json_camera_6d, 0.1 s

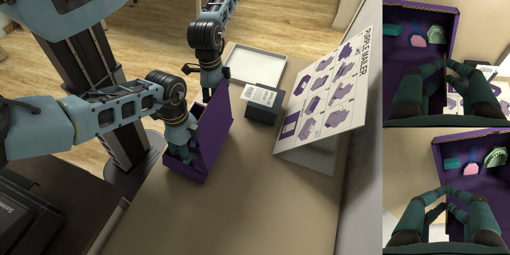R -3 61 649, 23 62 75, 53 -72 44, 0, tips 19 -4 130, 19 9 130, -19 7 130, -19 -6 130. L 84 -86 745, 23 62 75, 35 -78 53, 0, tips 19 5 129, 19 -9 129, -19 -7 130, -19 6 131. Base. Camera 1535, -5 -56 -83
{"right": {"position": [-0.003, 0.061, 0.649], "rotation": [-0.816, -0.300, 0.494, 0.532, -0.724, 0.440], "gripper": 0.000, "thumb": [0.019, -0.004, 0.130], "index": [0.019, 0.009, 0.130], "middle": [-0.019, 0.007, 0.130], "ring": [-0.019, -0.006, 0.130]}, "left": {"position": [0.084, -0.086, 0.745], "rotation": [-0.907, -0.140, 0.397, 0.350, -0.775, 0.526], "gripper": 0.000, "thumb": [0.019, 0.005, 0.129], "index": [0.019, -0.009, 0.129], "middle": [-0.019, -0.007, 0.130], "ring": [-0.019, 0.006, 0.131]}, "base": [0.000, 0.000, 0.000]}

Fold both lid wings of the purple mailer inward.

{"right": {"position": [0.001, 0.071, 0.656], "rotation": [-0.797, -0.143, 0.586, 0.466, -0.764, 0.447], "gripper": 0.000, "thumb": [0.019, 0.008, 0.123], "index": [0.019, -0.010, 0.120], "middle": [-0.019, -0.015, 0.118], "ring": [-0.019, 0.014, 0.119]}, "left": {"position": [0.076, -0.080, 0.756], "rotation": [-0.874, 0.022, 0.486, 0.288, -0.782, 0.553], "gripper": 0.000, "thumb": [0.019, -0.004, 0.125], "index": [0.019, 0.006, 0.121], "middle": [-0.019, 0.015, 0.118], "ring": [-0.019, -0.016, 0.118]}, "base": [0.000, 0.000, 0.000]}
